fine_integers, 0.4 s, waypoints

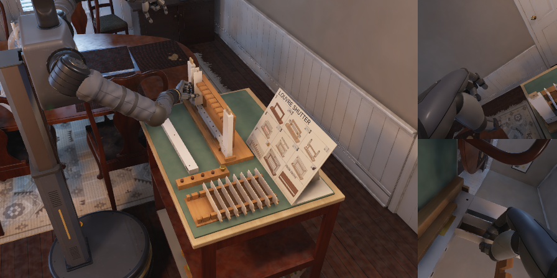R 625 122 143, 94 -1 -34, 4 100 6, 0, tips 15 36 124, 16 57 126, 6 45 62, -10 43 56, -22 42 51. L 518 285 493, 35 2 -94, -94 -5 -35, 43, tips 15 -7 124, 15 -86 125, 6 -43 74, -10 -40 66, -22 -39 59. Base. Camera 47 -1435 1191, 30 72 -63, 92 -39 -1
62481,12191,14315,746,19197,326,5,1490,3587,12419,1600,5664,12596,635,4521,6243,-1033,4303,5615,-2191,4167,5117,51754,28485,49300,-20804,19682,-3543,4284,1513,-705,12441,1511,-8638,12547,602,-4341,7419,-990,-3994,6577,-2166,-3941,5940,0,0,0

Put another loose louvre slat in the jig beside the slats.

62483,12192,14318,748,19197,330,594,1500,3272,12428,1500,6264,12496,638,4419,6775,-1030,4078,6251,-2198,4047,5433,51760,28461,49308,-20803,19682,-3542,4314,1508,-720,12442,1463,-8625,12547,605,-4349,7382,-991,-3994,6589,-2150,-3942,5944,-3,-2,0
